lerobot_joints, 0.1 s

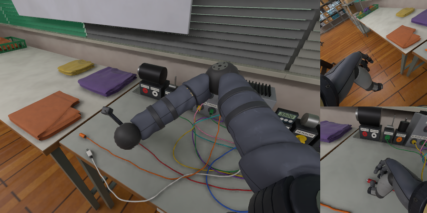R joints 98 33 -115 120 -135 93 -11, 542 -150 833, 47 22 -85, 42 -91 -1, 13, tips 17 27 107, 18 67 108, 6 44 75, -10 40 66, -21 39 59. L joints 112 87 -71 119 -91 92 -123, 429 381 1091, 9 -24 -97, -94 -34 -1, 51, tips 15 -2 124, 15 -92 125, 6 -43 74, -10 -40 66, -21 -39 59. Torso joints 576. Base. Head -31 38. Camera 124 -44 1301, 68 -41 -62, -51 -86 0
{"right_j1.pos": 98.2, "right_j2.pos": 32.9, "right_j3.pos": -115.5, "right_j4.pos": 119.6, "right_j5.pos": -135.0, "right_j6.pos": 92.9, "right_j7.pos": -10.6, "right_grip.pos": 14, "right_thumb_x.pos": 16.9, "right_thumb_y.pos": 26.7, "right_thumb_z.pos": 106.7, "right_index_x.pos": 17.5, "right_index_y.pos": 66.6, "right_index_z.pos": 107.9, "right_middle_x.pos": 5.9, "right_middle_y.pos": 43.5, "right_middle_z.pos": 74.5, "right_ring_x.pos": -9.9, "right_ring_y.pos": 40.4, "right_ring_z.pos": 66.1, "right_little_x.pos": -21.4, "right_little_y.pos": 39.3, "right_little_z.pos": 59.2, "left_j1.pos": 111.5, "left_j2.pos": 86.9, "left_j3.pos": -71.1, "left_j4.pos": 119.2, "left_j5.pos": -91.3, "left_j6.pos": 91.6, "left_j7.pos": -123.1, "left_grip.pos": 53, "left_thumb_x.pos": 15.2, "left_thumb_y.pos": -1.6, "left_thumb_z.pos": 124.2, "left_index_x.pos": 14.9, "left_index_y.pos": -91.5, "left_index_z.pos": 125.1, "left_middle_x.pos": 5.6, "left_middle_y.pos": -43.2, "left_middle_z.pos": 74.4, "left_ring_x.pos": -9.7, "left_ring_y.pos": -39.9, "left_ring_z.pos": 66.3, "left_little_x.pos": -21.1, "left_little_y.pos": -38.9, "left_little_z.pos": 59.4, "t1.pos": 576.4, "forward.pos": 0.0, "left.pos": 0.0, "turn_left.pos": 0.0, "pan.pos": -31.0, "tilt.pos": 38.0}

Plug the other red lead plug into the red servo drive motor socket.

{"right_j1.pos": 97.6, "right_j2.pos": 32.4, "right_j3.pos": -116.2, "right_j4.pos": 119.5, "right_j5.pos": -136.0, "right_j6.pos": 92.8, "right_j7.pos": -10.6, "right_grip.pos": 14, "right_thumb_x.pos": 17.0, "right_thumb_y.pos": 26.5, "right_thumb_z.pos": 106.7, "right_index_x.pos": 17.4, "right_index_y.pos": 66.3, "right_index_z.pos": 107.9, "right_middle_x.pos": 5.8, "right_middle_y.pos": 43.6, "right_middle_z.pos": 74.5, "right_ring_x.pos": -9.9, "right_ring_y.pos": 40.4, "right_ring_z.pos": 66.0, "right_little_x.pos": -20.7, "right_little_y.pos": 39.6, "right_little_z.pos": 58.4, "left_j1.pos": 111.5, "left_j2.pos": 86.9, "left_j3.pos": -71.1, "left_j4.pos": 119.2, "left_j5.pos": -91.3, "left_j6.pos": 91.6, "left_j7.pos": -123.1, "left_grip.pos": 53, "left_thumb_x.pos": 15.8, "left_thumb_y.pos": -1.5, "left_thumb_z.pos": 124.3, "left_index_x.pos": 15.2, "left_index_y.pos": -91.4, "left_index_z.pos": 125.0, "left_middle_x.pos": 5.6, "left_middle_y.pos": -43.2, "left_middle_z.pos": 74.5, "left_ring_x.pos": -9.7, "left_ring_y.pos": -39.9, "left_ring_z.pos": 66.3, "left_little_x.pos": -20.8, "left_little_y.pos": -38.8, "left_little_z.pos": 59.5, "t1.pos": 576.4, "forward.pos": 0.0, "left.pos": 0.0, "turn_left.pos": 0.0, "pan.pos": -31.0, "tilt.pos": 38.0}
